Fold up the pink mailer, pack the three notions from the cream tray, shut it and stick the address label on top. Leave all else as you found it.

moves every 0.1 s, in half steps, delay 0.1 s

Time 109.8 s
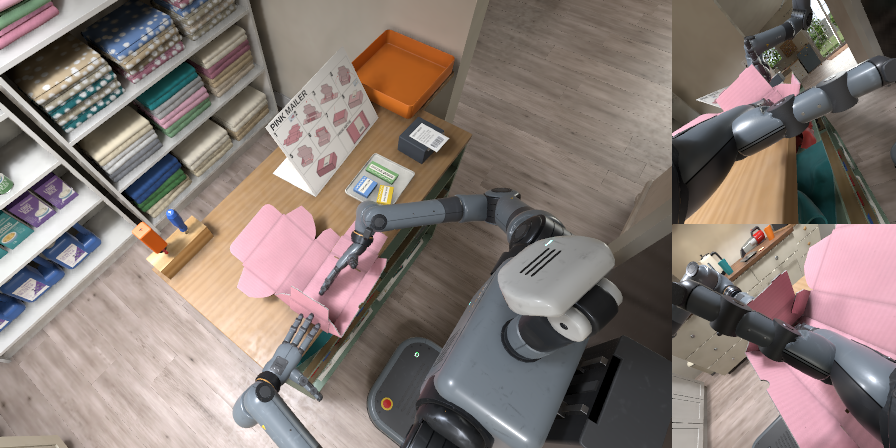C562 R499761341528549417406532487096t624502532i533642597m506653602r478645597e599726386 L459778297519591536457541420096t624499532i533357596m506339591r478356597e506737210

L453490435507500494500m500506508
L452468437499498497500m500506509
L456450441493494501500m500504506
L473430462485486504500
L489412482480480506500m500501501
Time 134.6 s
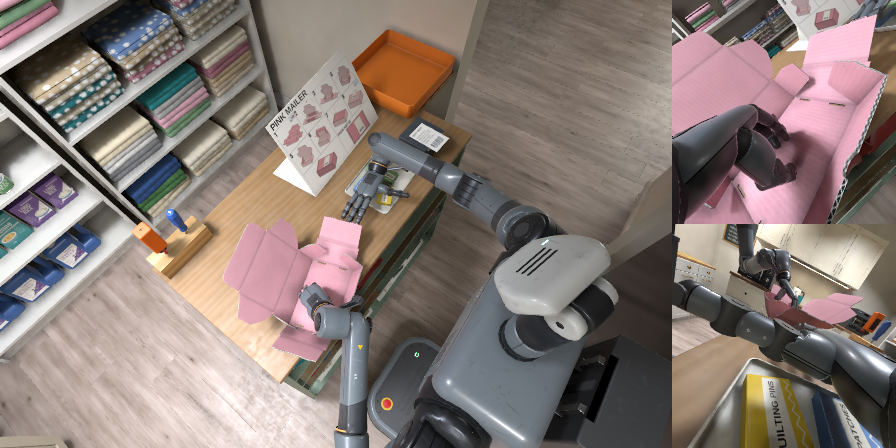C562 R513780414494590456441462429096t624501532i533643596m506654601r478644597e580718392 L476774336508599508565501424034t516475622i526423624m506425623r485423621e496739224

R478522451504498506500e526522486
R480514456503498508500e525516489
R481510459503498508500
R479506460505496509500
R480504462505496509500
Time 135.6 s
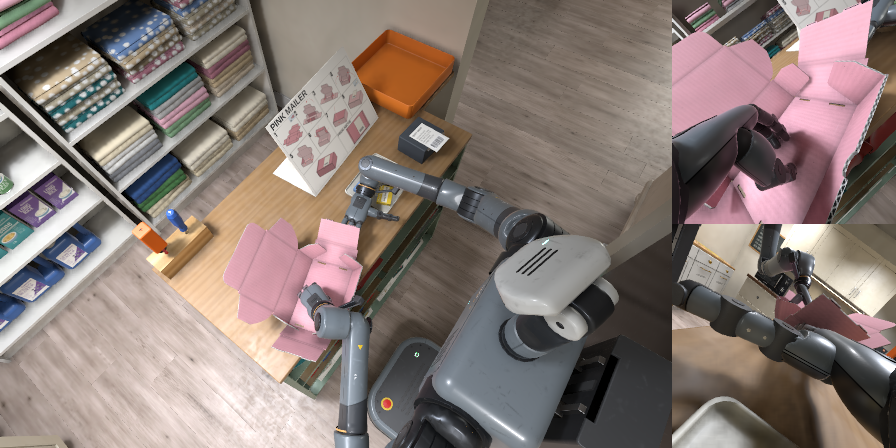C562 R501781395483590459460456419096t624501532i533643596m506653602r478644597e584725387 L476774336508599508565501424034t516475622i526423624m506425623r485423621e496739224

R484474468505494502500
R486478463510498498500
R487484461511500496500
R490488469509500495500
R494496484
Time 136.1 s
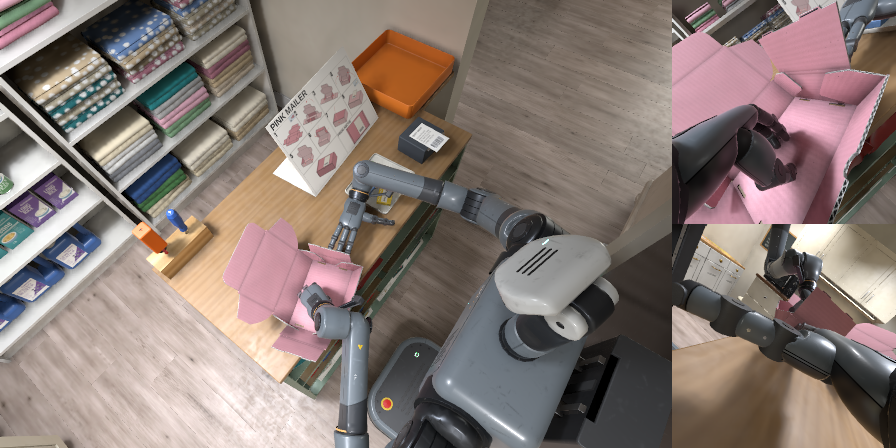C562 R497775386486593466463463415096t624501532i533643596m506653602r478644597e586726386 L476774336508599508565501424034t516475622i526423624m506425623r485423621e496739224

Rm500504494
hold
hold
R493498481507500499500
R490496469512500497500
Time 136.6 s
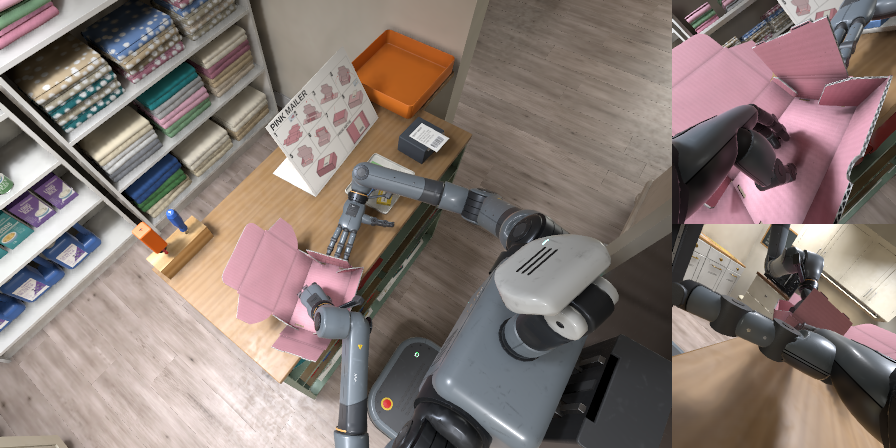C562 R497775386486593466463463415096t624501532i533643596m506653602r478644597e586726386 L476774336508599508565501424035t516475622i526423624m506425623r485423621e496739224

R490498474m500504494
R495502491m500504494
R503508519493498501500m500504494 L503522497
R511514544487498505500
R516518562484500506500
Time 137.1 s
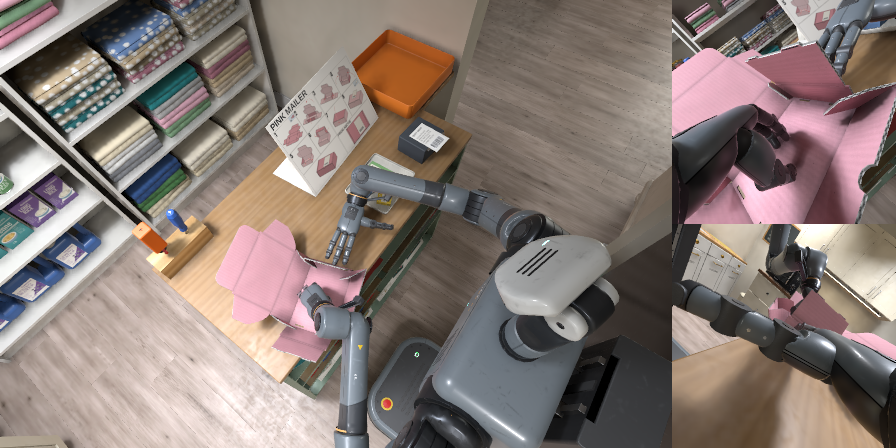C562 R497775385486593467463464414096t624501532i533643596m506653602r478644597e587727385 L476774336508599509564501424035t516476622i526423624m506425623r485422621e496739224

R519516570484500506500m500504494
R520498577488500503500
R522478578
R524466568498506490500
R524464550495512482500m500503496
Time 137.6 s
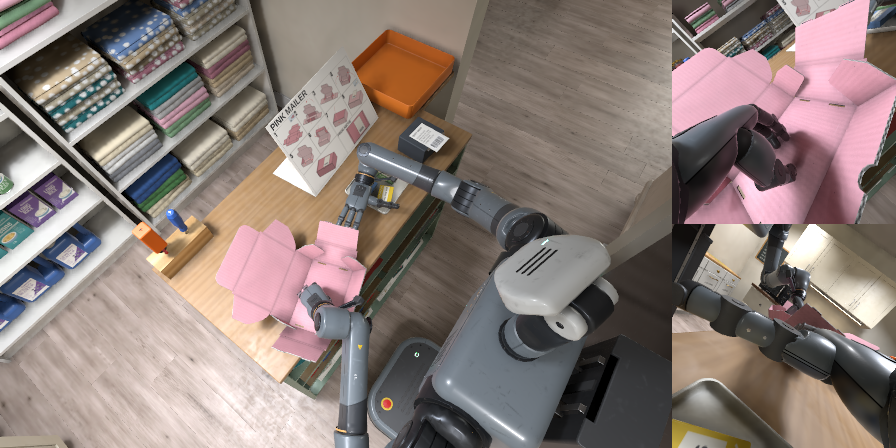C562 R503774403482588457465453419096t624501532i533643596m506654600r478644597e579722389 L476774336508599508565501424035t516476622i526423624m506425623r485422621e496739224

R517466525492516474500
R513472506491518472500m500502497e530488511
R511472496491520472500m500500499e535494509
R511470494491520472500
R510470493491520472500
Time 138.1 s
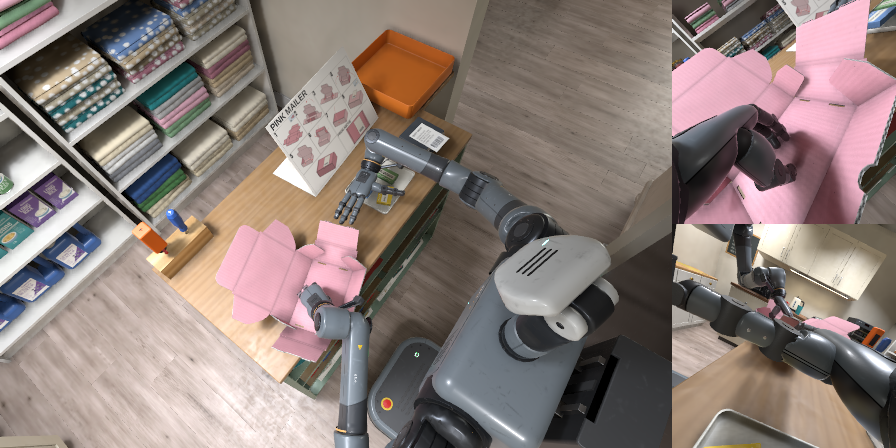C562 R508765407496587452442459430096t624501532i533643596m506654600r478644597e585718393 L476774336508599508564501424035t516476622i526423624m506425623r485422621e496739224

R507468494491520472500m500503496
R505466494489518471500
R503466493488518473500
R503464493490520474500m500501498
R503462493491520472500
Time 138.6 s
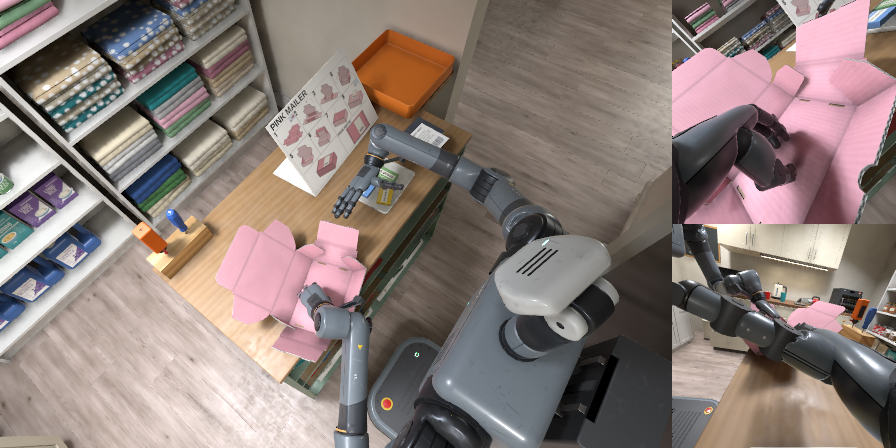C562 R510755405509582443421471446096t624501532i533643596m506655599r478644597e592716394 L476774336508599508564501424035t516476622i526423624m506425623r485422621e496739224

R501462494491520472500
R496464494490518474500m500503496
R497478497492510483500
hold
Rm500501498
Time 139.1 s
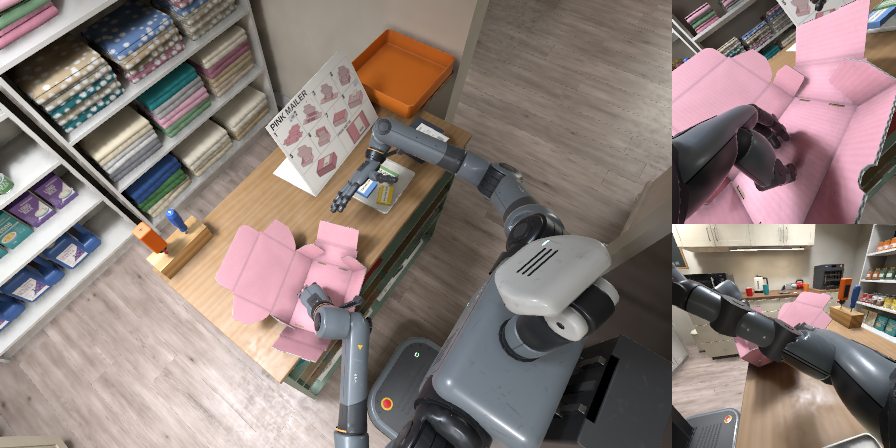C562 R511747403517575436410485459096t624501532i533643596m506655599r478644597e596713396 L476774336508599508564501424035t516476622i526423624m506425623r485422621e496739224

hold
Rt496493516i499489512m500482516r502479517
Rt480484547i496462528m500458524r503469522
Rt455481568i496465525m500462520
Rt427488568m500474509r502484508
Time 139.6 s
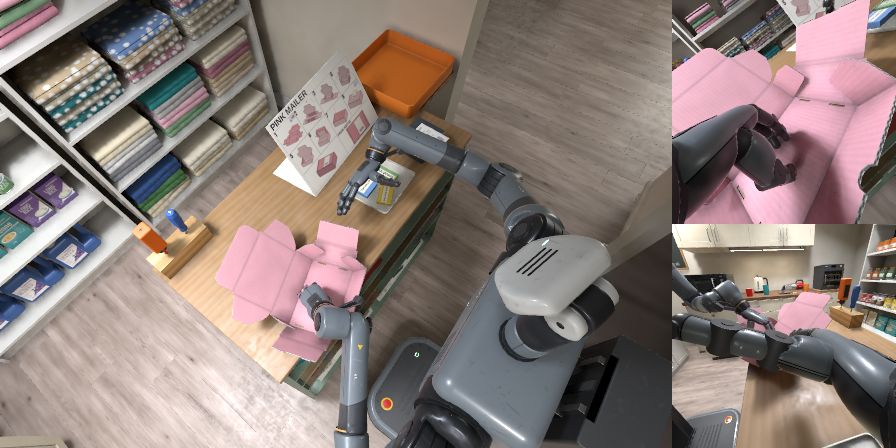C562 R511747403517575436410485459096t607486575i530614620m506620623r481617617e596713396 L476774336508599508564501424035t516476622i526423624m506425623r485422621e496739224

Rt412501547m500489502r501490504
Rm500493501
hold
Rt488503501
Rt495500500i500502499m500499500
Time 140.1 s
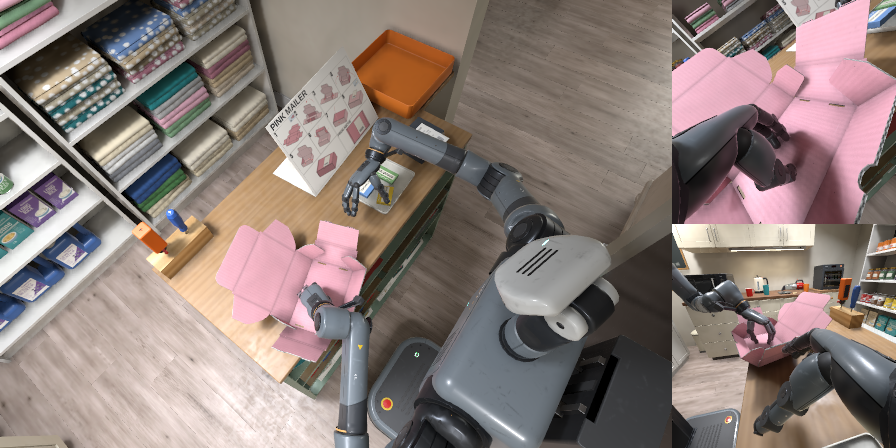C562 R511747403517575436410485459096t519487622i529604624m506608624r482607621e596713396 L476774336508599508564501424035t516476622i526423624m506425623r485422621e496739224

hold
hold
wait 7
R486502507495514496500 L495502491499484497500
R473504512491528491500 L487482485499468497500
R470504513487532490500 L482462485500460500500
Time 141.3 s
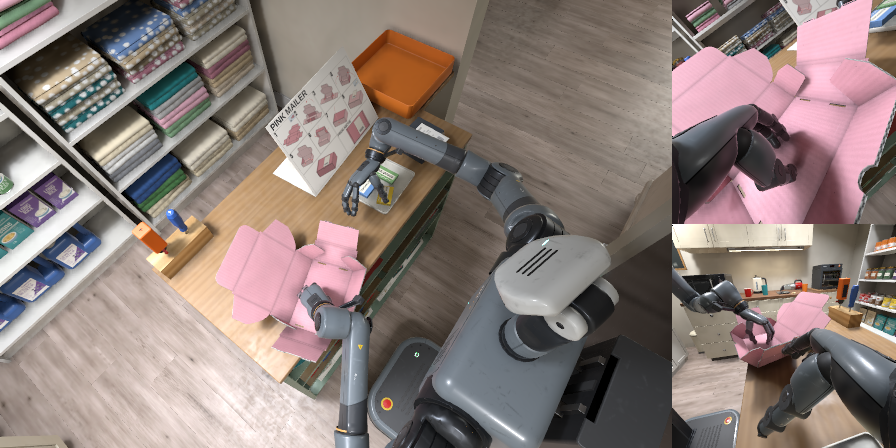C562 R510747403515574434408485463096t517487622i529602625m506607624r482607621e596713396 L475773335509599508568500426039t516479623i526423624m506424624r485422621e497740224

R471502511486532492500 L492450488497462501500t500503500i500499500m500499501
R473504512488532492500e505502498 L515444491490466502500e504512546
R472506514488532492500e507500499 L539442496483472503500e498512563
R472504514489532491500 L562450499479480504500e504512570
R471504511487532490500 L578466498477486503500e512510567
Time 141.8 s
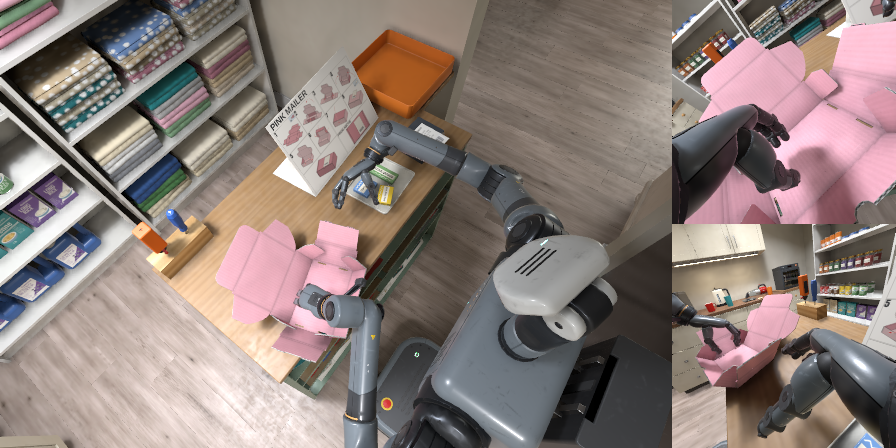C562 R501748407498563422400492496096t517487622i529602625m506607624r482607621e597715395 L478759332505600502588497453046t516485624i526422624m506422625r485422621e501744237

R471504511486532492500 L587486491481490503500e520508544
R472504509488532492500 L588506485486494502500e525508522
R473502507489532491500 L570524486491498505500
R472502509489532491500 L546536490496498509500
R471504511488532492500 L512544499501498513500
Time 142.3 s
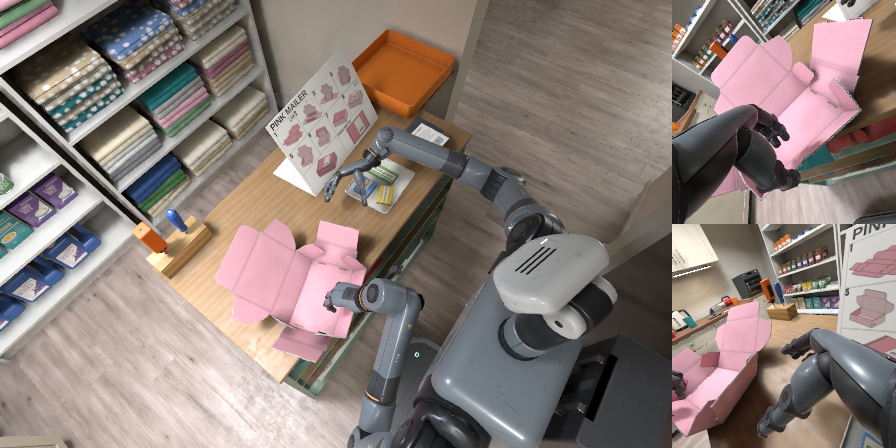C562 R492748410480554419403502525096t517487622i529602625m506607624r482607621e599716394 L498759328500599490591496459046t516485624i526422624m506422625r485422621e506746241

R471504511486532492500 L486544507504500515500
R472504509487532490500 L482528505
R472502509489530491500
R483502503493520497500
R496500500
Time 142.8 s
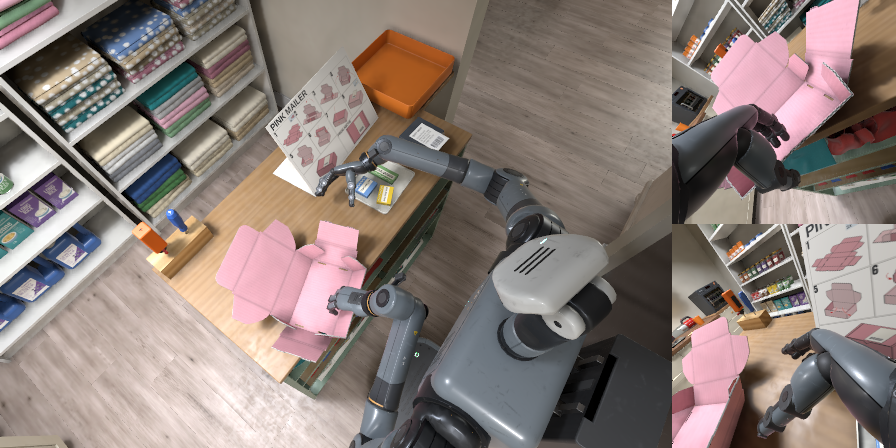C562 R484748413461547421415514550096t517487622i529602625m506607624r482607621e601716393 L496767329493599492591503460046t516485624i526422624m506422625r485422621e505745238

hold
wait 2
R500500500
L500500500
R503500499501500498500
hold
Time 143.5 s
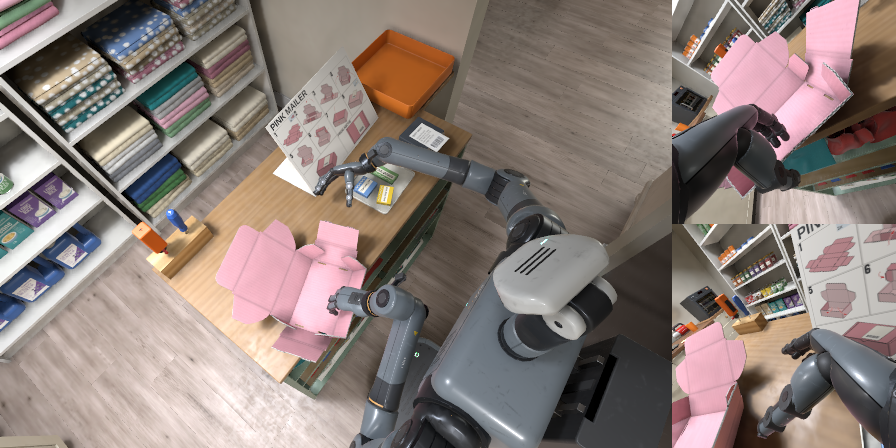C562 R484749413460547421415514551096t517487622i529602625m506607624r482607621e602716393 L496766329493599492591503460046t516485624i526422624m506422625r485422621e505745238

hold
hold
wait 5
L497504501501500503500t500498500i500501500m500502500r500501500
L496508500502500505500t500494500i500504500m500505500r500505500
L496510500502500505500m500505500
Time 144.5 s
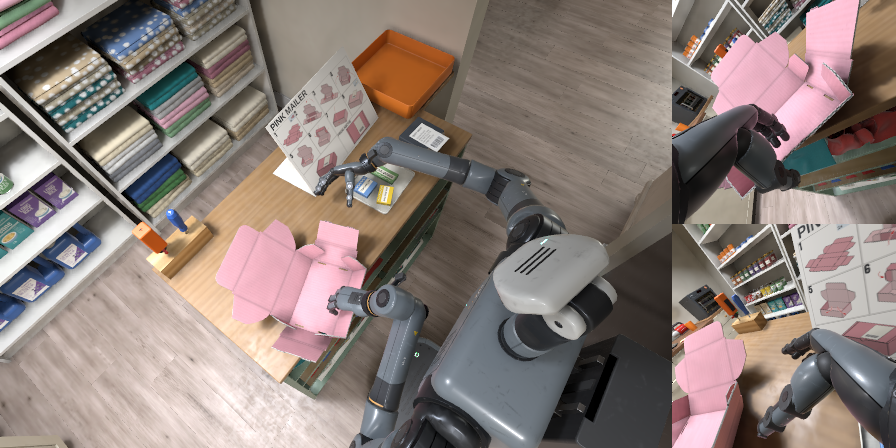C562 R484749413460547421415514551096t517487622i529602625m506607624r482607621e602716393 L496767329492599492591504460046t516485624i526422624m506422625r485422621e505745238

L496510500503500503500i500504500m500506500r500505500
L497506501t500496500i500504500m500506500r500505500
Lt500496500i500504500m500506500r500505500
Lt500496500i500504500m500506500r500505500
Lt500496500i500504500m500506500r500505500
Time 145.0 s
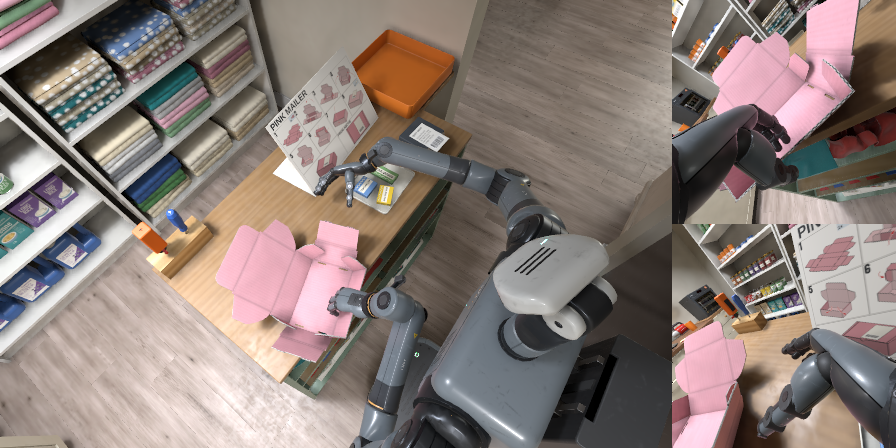C562 R484749413460547421415514551096t517487622i529602625m506607624r482607621e602716393 L495769329489599493591507460031t516478624i526428624m506431625r485429621e505745237

Lt500496500i500504500m500506500r500505500
Lt500496500i500504500m500506500r500505500
Lt500496500i500504500m500506500r500505500
L497500501t500496500i500504500m500506500r500505500
L487498509495506496500t500495500i500504500m500506499r500505500
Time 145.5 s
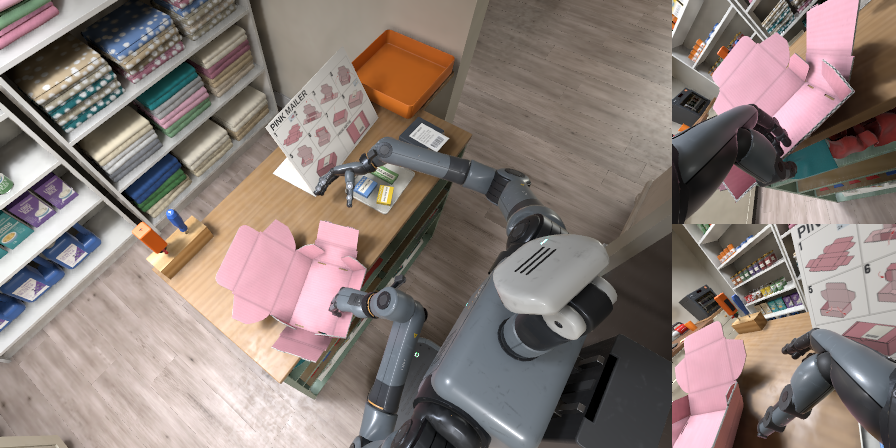C562 R484749413460547421415514551096t517487622i529602625m506607624r482607621e602716393 L495769330489599493591507460018t517472624i525434624m506440625r486437621e505745237

L475498517493512490500t500495500i500504500m500506499r500505500
L470498522492516488500t501500500i500504500m500505500r500505500
L468496523492516488500t500502500i500504500m500500501r500505500e474492519
L468496523492514488500i500504500m500498500r500505500e472492523
L468496523492514488500i500504500r500504500
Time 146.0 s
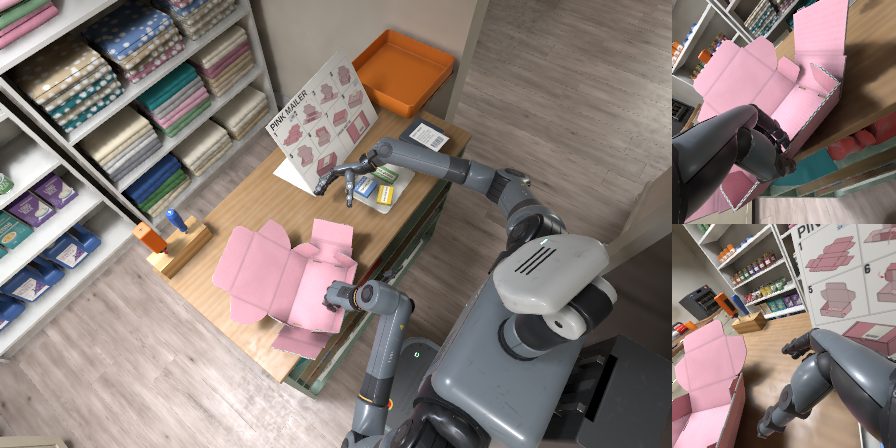C562 R484749413460547421415514552096t517487622i529602625m506607624r482607621e602716393 L489768335497599488586496449009t517470624i525441624m506447625r487445621e499744242

L470496522492516488500i500504500
L470496522492516488500t501492498i500502499m500503499r500502500
L469496521492514488500t502479494i499507497m500506498
L469498521492514488500t503470488i499513494m500509496
L470498524492516488500t503473488i499516493m500508496
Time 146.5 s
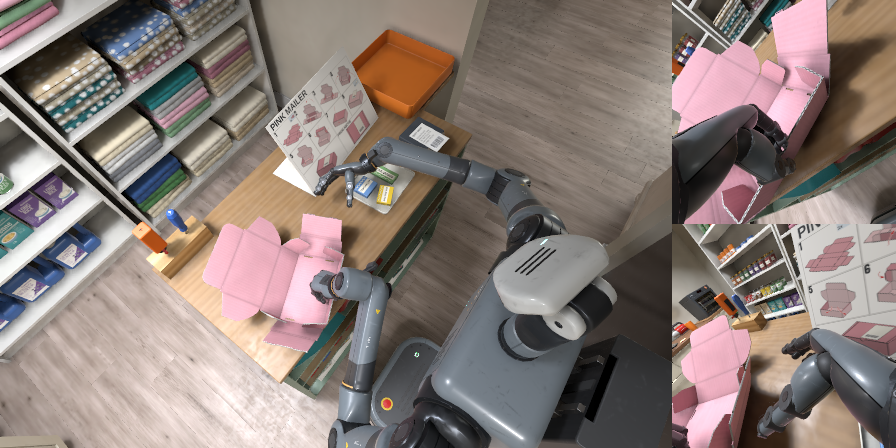C562 R484749413460547421415514552096t517487622i529602625m506607624r482607621e602716393 L482767340506598480578484440004t517466623i524443624m506448624r487449621e495742247

L472496523492514488500t503476489i499518492m500507497r500501500
L483498512495508491500t503477490
L494500504t503477490i499518492m500508496r500502500
Lt503476490m500508496
hold
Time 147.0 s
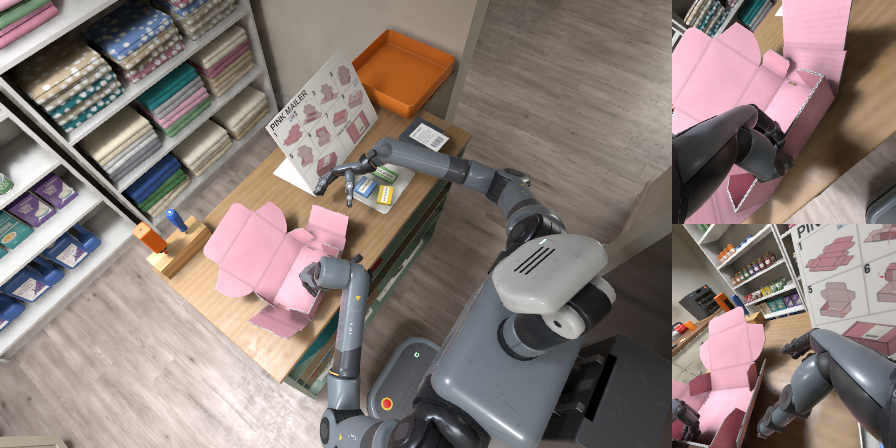C562 R484749413460547421415514551096t517487622i529602625m506607624r482607621e602716393 L477767344512596475570474434000t517462622i524444624m506450623r487450621e491739253

L501500498
hold
hold
Lm500509495r500501500
hold
hold
hold
hold
hold
hold
hold
hold
hold
hold
hold
hold
Lt503477490m500510494
hold
hold
hold
hold
hold
hold
hold
hold
hold
hold
hold
hold
Lm500511493
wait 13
Lt503478491m500512493
hold
hold
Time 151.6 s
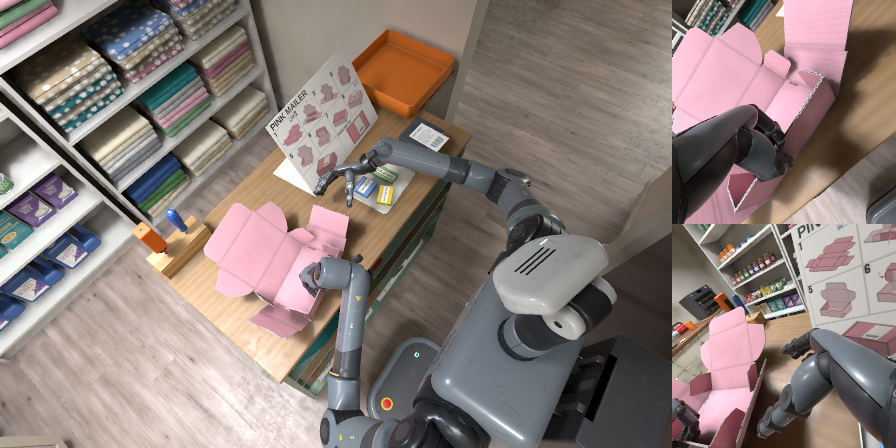C562 R484749413460547421415514551096t517487622i529602625m506607624r482607621e602716393 L477767344511596475571474434000t517462622i524444624m506450623r487452621e491739253

hold
hold
hold
hold
hold
hold
hold
hold
hold
hold
hold
hold
Li499516493m500512492
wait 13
Lm500513491
hold
hold
hold
hold
hold
hold
hold
hold
hold
hold
hold
hold
L497500497500506500500
L494498493500510500500
L492498490500512500500
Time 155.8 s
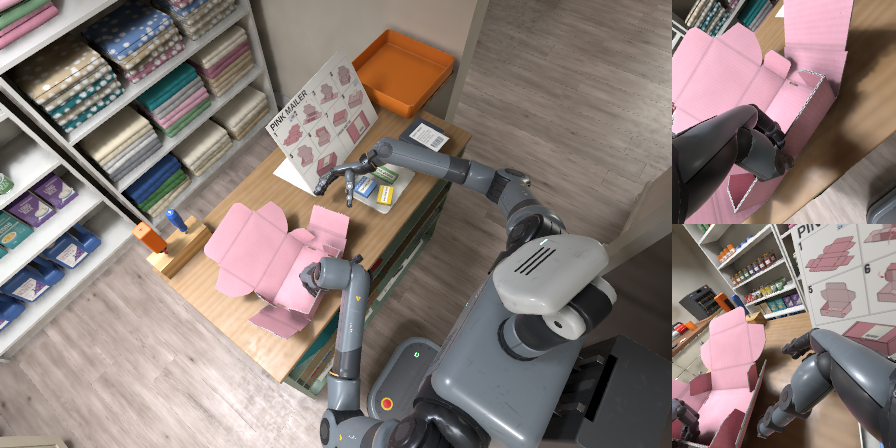C562 R484749413460547421415514551096t517487622i529602625m506607624r482607621e602716393 L476767344511596475569474433000t517463623i524445624m506451623r487452621e491739252

L493498490500512500500
L493500490500514500500
L493500490498514499500
L493500490498512499500
L493502490500512500500
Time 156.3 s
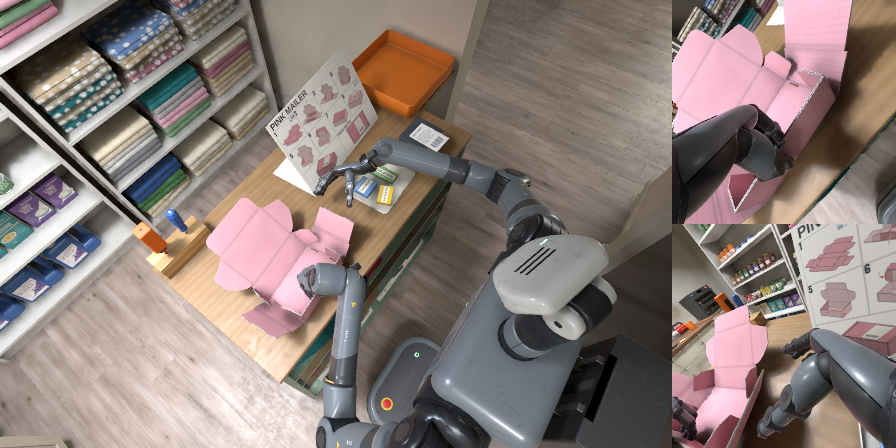C562 R484749413460547421415514551096t517487622i529602625m506607624r482607621e602716393 L474766341508596474561474425000t517463623i524445624m506451623r487452621e489738248

L493502490500512500500t502478492m500514491
L493502490500512500500
hold
L499502497
hold
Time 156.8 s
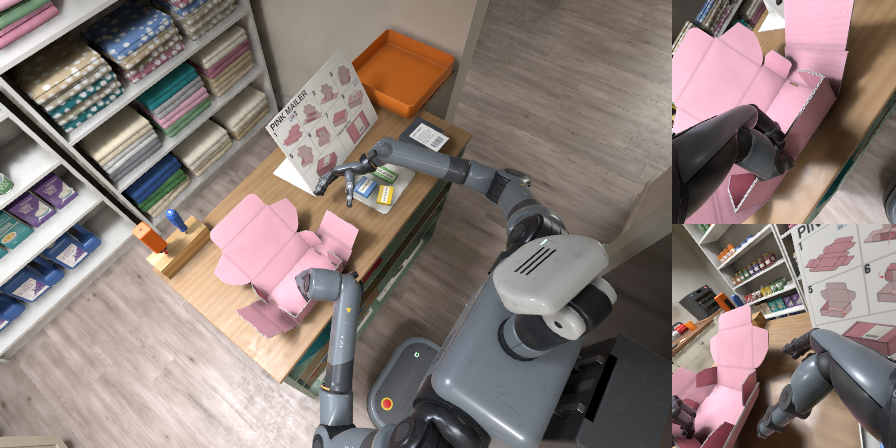C562 R484749413460547421415514551096t517487622i529602625m506607624r482607621e602716393 L472767339505596473554475419000t517463623i524445624m506451623r487452621e487738245

hold
Lt503477490
hold
hold
hold
hold
hold
hold
hold
hold
hold
hold
hold
hold
hold
hold
hold
hold
hold
hold
hold
hold
hold
hold
hold
hold
hold
hold
hold
hold
hold
hold
hold
hold
Lt503478491m500514490
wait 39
R496502498
R477516492497500503500
R456532487494500504500
R445538482492500503500
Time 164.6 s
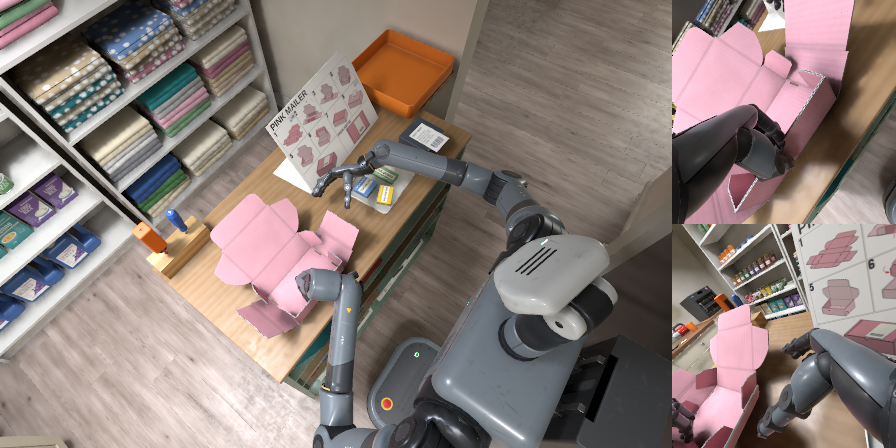C562 R481751412460545421415514551096t517487622i529602625m506607624r482607621e600717393 L473767339505596473554475420000t517463623i524446624m506451623r487452621e487738245

R444536479492502503500
R449528468494502504500
R455516460493502506500
R460508453491502505500
R462500448489502504500
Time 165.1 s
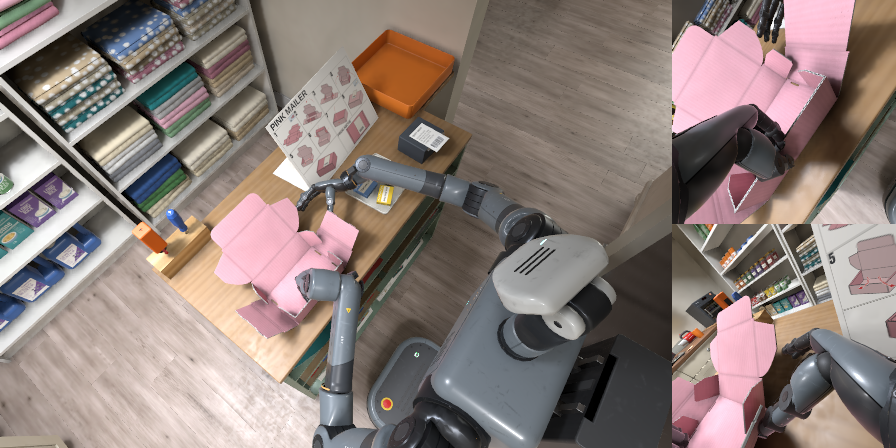C562 R467758404457537418415515551096t517487622i529603625m506607624r482607621e587723389 L472767339505596473554475420000t517463623i524446624m506451623r487452621e487738245

R468496444489500506500e489512486
R476494445488500508500e495512487
R497492453489500506500i500504498
R517488462491500505500t501501500i501505498
R526488468494500504500
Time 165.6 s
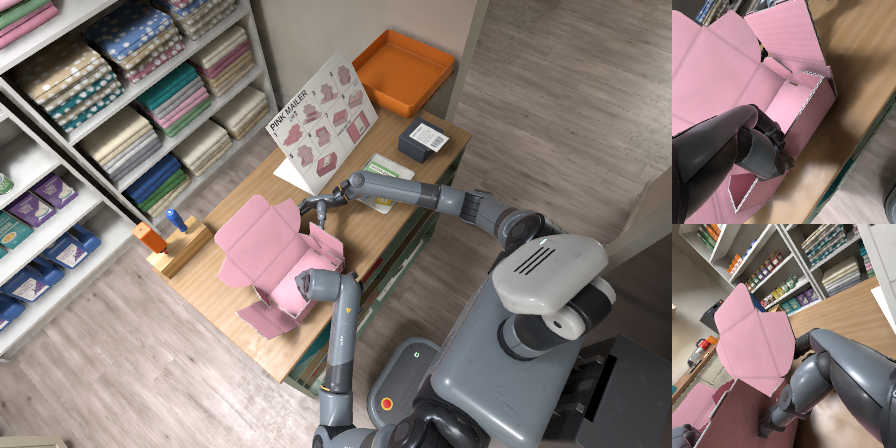C562 R462756390456526414414515549096t516487622i529603625m506607624r482607621e587727385 L472767339505596473554475420000t517463623i524446624m506452622r487452621e488738245

R526488468495500502500i501506498
R523488464495500502500t501500500i501506498
R519490463494500504500
R515494461494500504500
R514496460494500504500
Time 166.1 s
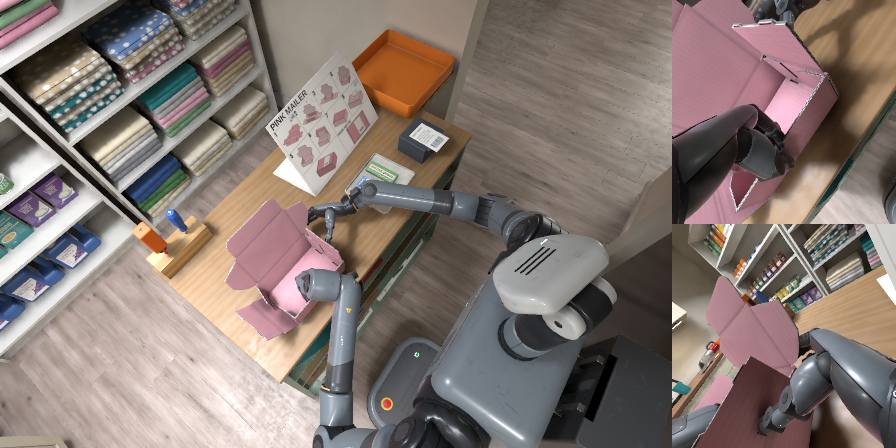C562 R468753381455521413414515549096t518488622i529609622m506607624r482607621e596730383 L472767338505596473554475420000t516464623i524447623m506452622r487452621e488738245

R510502454492500503500i500498501 Li499512495m500514490
R503510453 Lt503475490i499510495
R500514467t499501500i500497501
R499516482503500499500i500498501
R502518490505500498500t498502500i500498501
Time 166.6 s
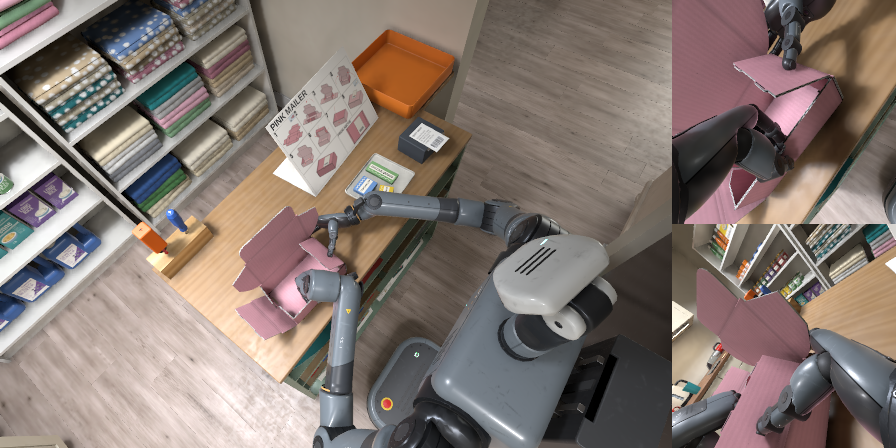C562 R469754374455517413414516548096t519488622i529607623m506607624r482607621e599731380 L472767338505596473554474420000t516465623i524448623m506452622r487452621e488738244

R503516493508500497500t498503500
R501512492t497504500
hold
Rt496503501
R500504496t496502501
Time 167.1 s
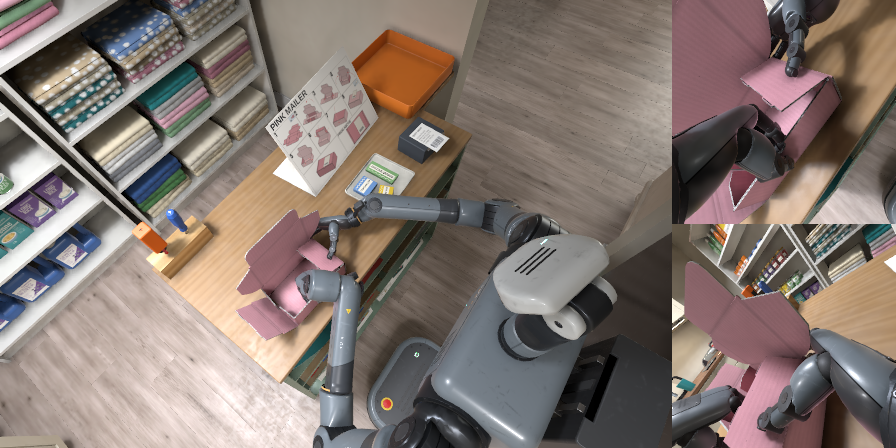C562 R470756373455520413414516548096t519491622i529606624m506607624r482607621e599731380 L472768338505596473554474420000t516465623i524448623m506453622r487452621e488738244

Rt495502500
hold
Lt504475490
Rt496501500i500501500
hold
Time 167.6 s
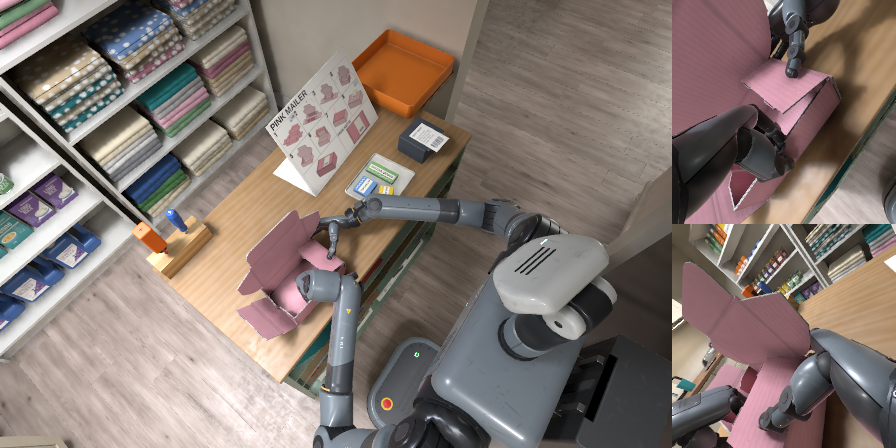C562 R470756373455520413414516548096t518492622i529606624m506607624r482607621e599731380 L472768338505596473554474420000t516465623i524448623m506453622r487452621e488738244

hold
Rt496501500
hold
hold
hold
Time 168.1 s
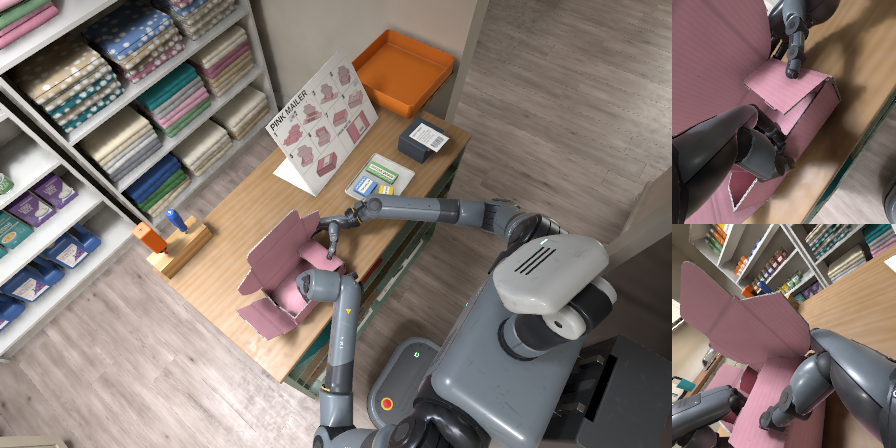C562 R470756373455520413414516548096t517493622i529606623m506607624r482607621e599731380 L472768338505596473554474420000t516465623i524448623m506453622r487452621e488738245

hold
hold
Rt497500500
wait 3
Lt504474489m500512491
Ri500499500
Rt498500500
hold
hold
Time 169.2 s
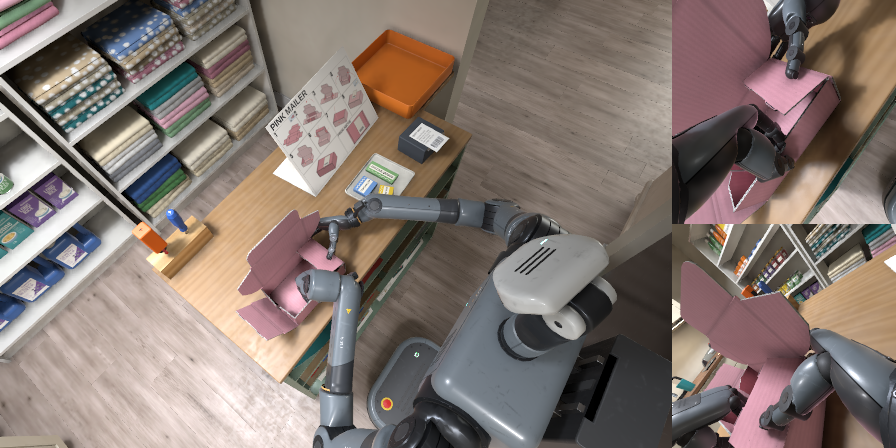C562 R470756373455520413414516548096t517493623i529605623m506607624r482607621e599731380 L472768338505596473554474420000t516465623i524448623m506453622r487452621e488738245

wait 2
Rt498501500
Ri500498500
Ri500497501
Ri500496501
Ri500496501
Ri500496501
Ri500496501
Rt497501500i500496501
Ri500496501
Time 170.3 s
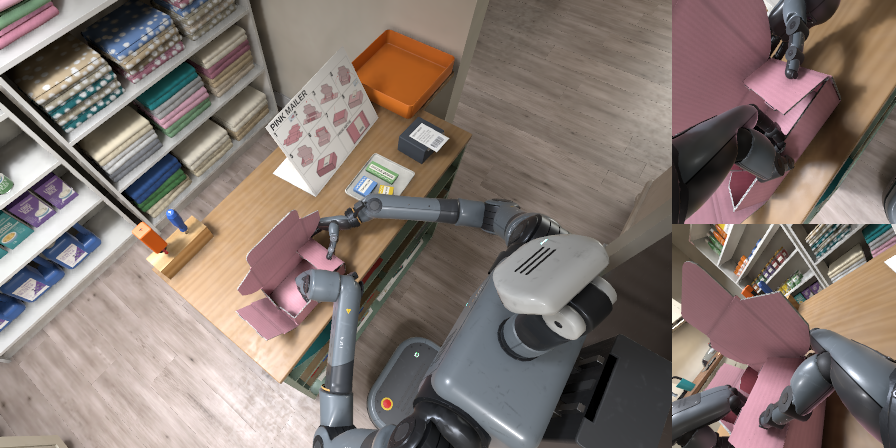C562 R470756373455520413414516548093t518494623i528600625m506607624r482607621e599731380 L472768338505596473554474420000t516465623i524448623m506453622r487452621e488738245

Ri500496501
Rt497500500i500496501
Ri500496501
Ri500496501
hold
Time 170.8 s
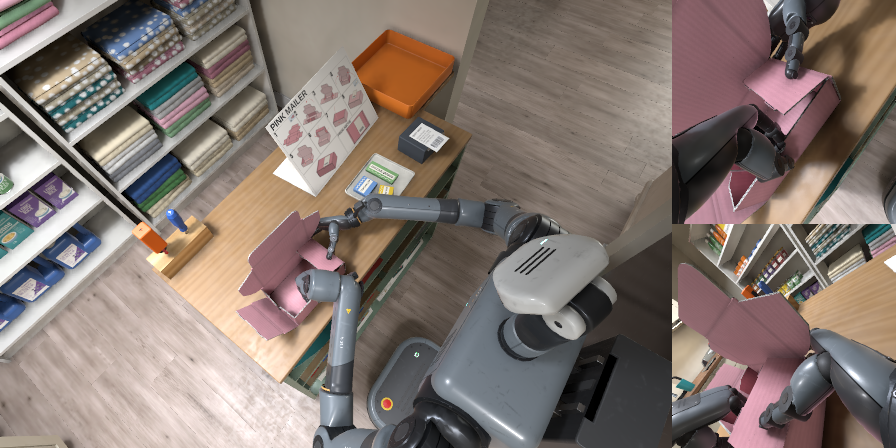C562 R470756373455520413414516548092t518493623i528597626m506607624r482607621e599731380 L472768338505596473554474420000t516465623i524448623m506453622r487452621e488738245

hold
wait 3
Lt505474489m500511492
hold
hold
Rt497500499i500498500
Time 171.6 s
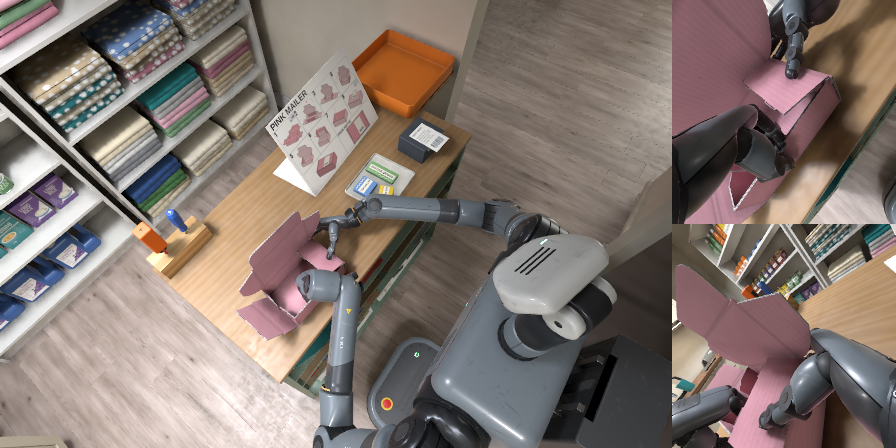C562 R470756373455520413414516548092t518493623i528596626m506607624r482607621e599731380 L473768338505596473554474420000t517465623i524448623m506453621r487452621e488738245

hold
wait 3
Rt497500500i500498501
hold
Ri500497501
hold
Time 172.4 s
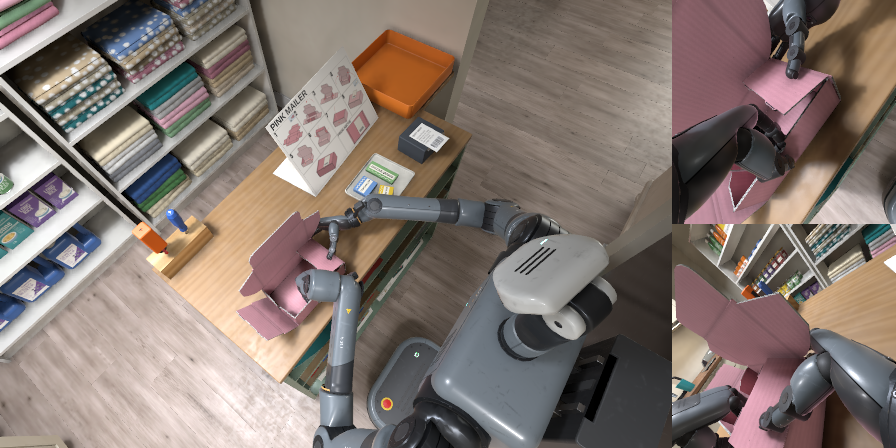C562 R470756373455520413414516548093t517493622i528596626m506607624r482607621e599731380 L473768338505596473554474420000t517465623i524448623m506453621r487452621e488738245

Rt498500500i500498500
Ri500499500
hold
hold
hold
Ri500499500
Ri500499500
Ri500499500
Ri500499500
Rt498500500i500499500
hold
Li499510496m500511493
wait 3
Rt498501500i500498501
hold
hold
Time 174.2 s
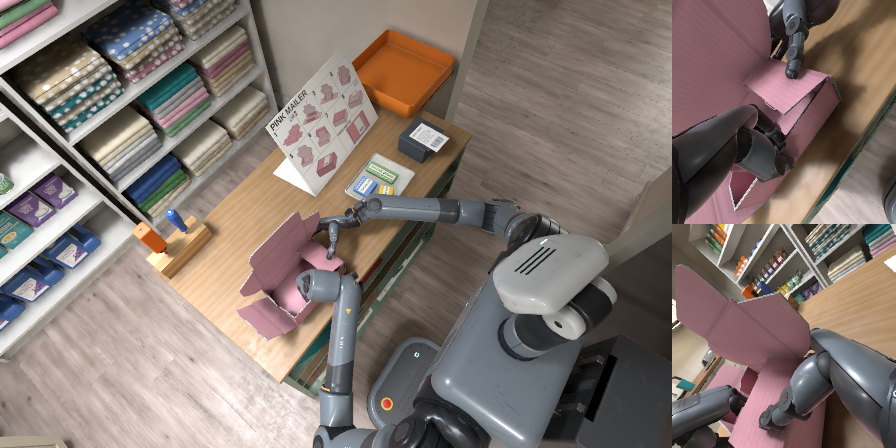C562 R470756373455520413414516548092t518493623i528596626m506607624r482607621e599731380 L472767338505596473554474420000t517464623i524447624m506453622r487452621e488738245

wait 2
Ri500499500
hold
Rt497500500
Rt498501500i500500499
Ri500500499
Rt498500500i500501500
R499504497t498501500i500500501
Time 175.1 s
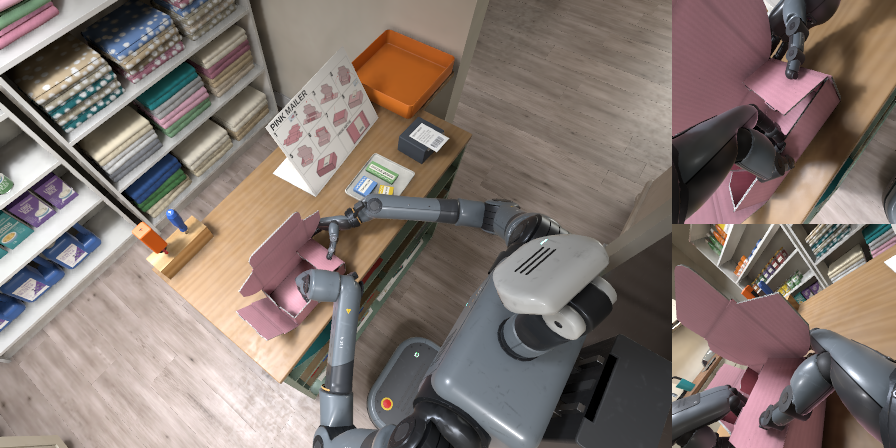C562 R470756373455520413414516548092t518493623i528597625m506607624r482607621e599731380 L472767338505596473554474420000t517464623i524447624m506453622r487452621e488738245

R496504498i500498501
R493506501
R496510505
R501514507
R506516507t497501500i500504499
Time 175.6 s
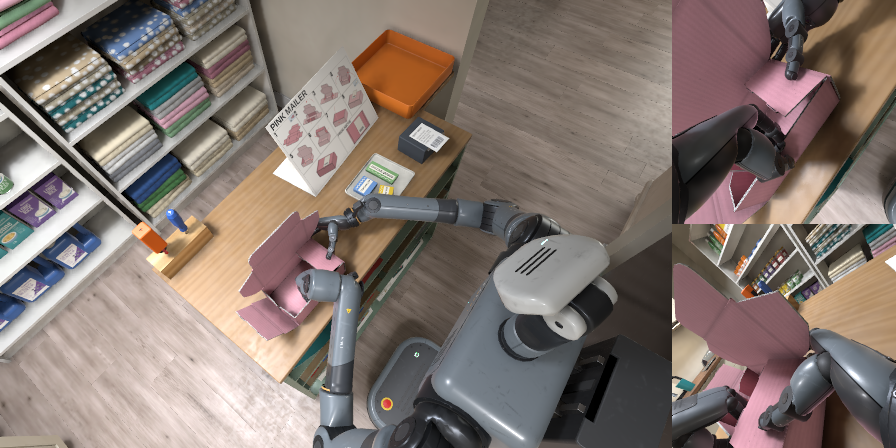C562 R469757373455520413414516548093t518492622i528596626m506607624r482607621e598731380 L473767338505596473554475420000t517464623i524447624m506453622r487452621e488738245

R506518507t496502500i501508498
R503520508i501509498
R503522508t493501500i501507498
R504518506t491502500
R504514506t490502500
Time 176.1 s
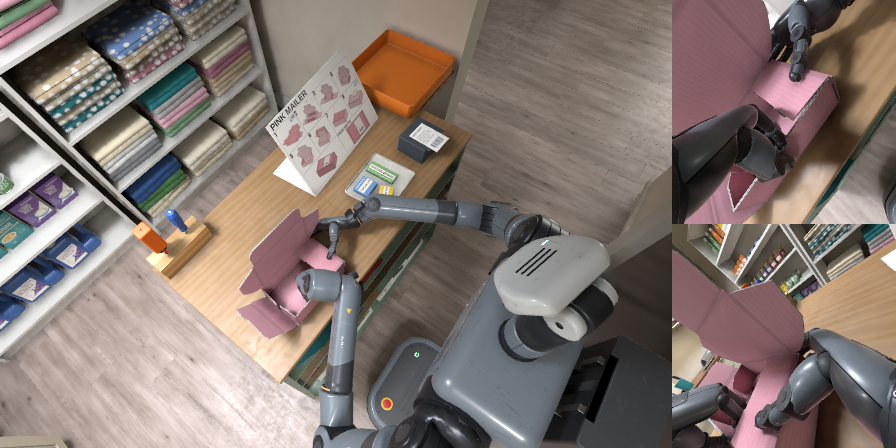C562 R470760374455520413414517548096t523492622i529605624m506607624r482607621e598732379 L473767339505596473554475419000t517464623i524447624m506452622r487452621e488738245

Rt489501499
hold
Rt488501499
Rt487502499i500499500
Rt486502499 Lt503474489i499511495m500510494
